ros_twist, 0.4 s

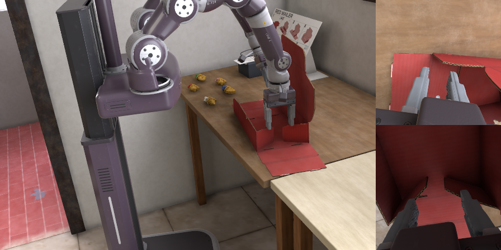R 463 -95 84, 0 0 -100, 100 6 0, 68. L 517 251 94, 18 -39 -90, 3 -92 40, 30. Base. Camera 123 -1425 754, 2 90 -43, 99 -8 -11

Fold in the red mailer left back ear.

right_twist: {linear: {x: 0.001, y: -0.001, z: -0.001}, angular: {x: 0.00, y: 0.00, z: 0.00}}
right_gripper: {position: 0.069}
left_twist: {linear: {x: 0.088, y: -0.004, z: -0.080}, angular: {x: -0.01, y: -0.01, z: 0.00}}
left_gripper: {position: 0.030}
cmd_vel: {linear: {x: 0.000, y: 0.000}, angular: {z: 0.000}}
